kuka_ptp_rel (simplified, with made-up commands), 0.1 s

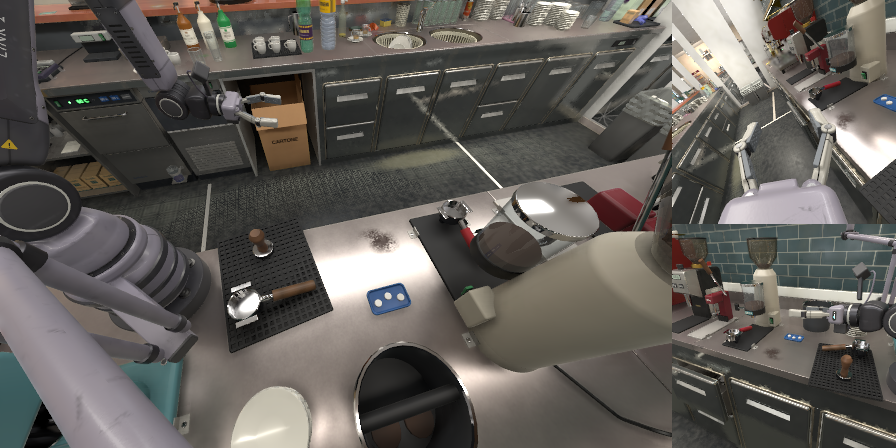R joints -13 37 137 -108 80 5, 399 -97 305, 53 -83 -14, -84 -51 -18, 62. Camera 43 -463 557, 51 30 -81, 50 -86 0

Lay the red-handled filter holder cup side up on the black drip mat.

PTP_REL {A1 3.60, A2 1.52, A3 -1.01, A4 -2.73, A5 -0.67, A6 4.10}
GRIP(39.6)
